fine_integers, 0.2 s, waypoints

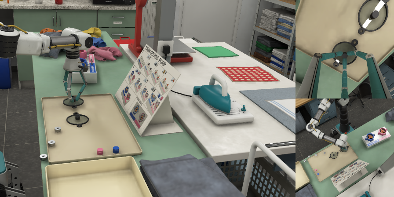R 453 -369 34, 0 0 -100, -100 5 0, 16, tips 0 -14 199, 12 8 200, -13 7 200. Base. Camera 61 -1924 752, 41 82 -40, 91 -42 7
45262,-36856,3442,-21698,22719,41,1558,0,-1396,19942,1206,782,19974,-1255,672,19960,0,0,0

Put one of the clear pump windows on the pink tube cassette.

45998,-34313,8103,-21621,22814,82,97,0,-771,19748,416,204,19658,-562,256,19724,8,8,2
